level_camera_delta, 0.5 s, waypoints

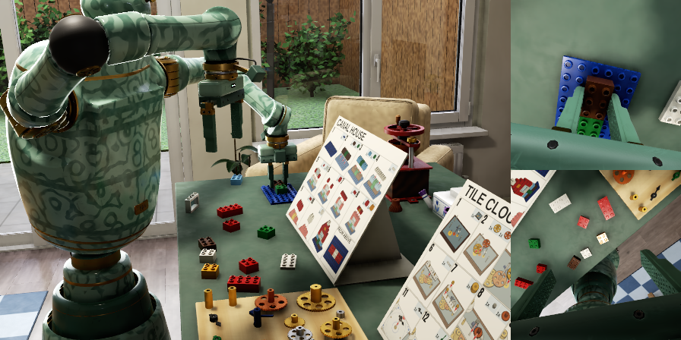R -71 260 1143, 0 100 0, -38 0 -93, 110. L 48 535 1714, -1 100 1, 99 0 17, 30. Base. Camera 560, -1 27 96, 100 4 0

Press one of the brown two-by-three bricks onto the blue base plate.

R500500500 L500496500500500500470 B500500500
